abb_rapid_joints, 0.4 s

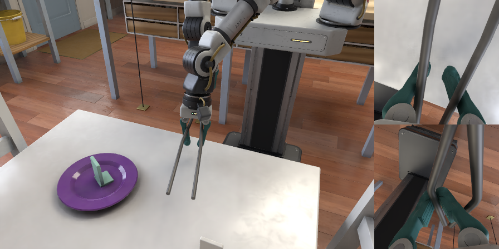R joints 12 33 12 132 6 27 -39, 317 -151 799, -19 16 -97, 49 -84 -24, 0. L joints -34 71 -5 55 -9 42 55, 573 -101 780, 27 4 -96, 26 -96 3, 17. Torso joints 619. Camera 1098 109 1227, -75 -33 -58, -39 92 -1
T_ROB_R: MoveAbsJ [12.1,32.8,11.5,132.1,6.2,26.9,-38.8], vmax, fine, tool0;
T_ROB_R: g_MoveTo 0.0;
T_ROB_L: MoveAbsJ [-34.5,71.4,-4.9,54.7,-9.1,42.1,55.2], vmax, fine, tool0;
T_ROB_L: g_MoveTo 16.7;
Set_torso [619.4];

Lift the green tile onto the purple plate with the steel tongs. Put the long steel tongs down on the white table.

T_ROB_R: MoveAbsJ [11.4,33.2,6.9,126.2,-5.9,33.3,-47.4], vmax, fine, tool0;
T_ROB_L: MoveAbsJ [-34.4,72.4,-7.7,53.4,-5.1,47.3,67.9], vmax, fine, tool0;
